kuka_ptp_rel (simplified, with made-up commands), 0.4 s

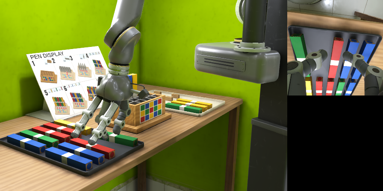R joints -48 40 25 127 -74 24 11, 222 419 88, 10 10 -99, -43 90 5, 33, tips 0 -29 176, 30 125 157, 0 27 178, -30 125 157. Torso joints 837. Base. Camera -644 863 433, 82 -53 -24, -54 -84 0

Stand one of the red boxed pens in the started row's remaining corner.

PTP_REL {A1 -2.35, A2 1.52, A3 -1.35, A4 -0.91, A5 -1.77, A6 -0.56, A7 3.12}
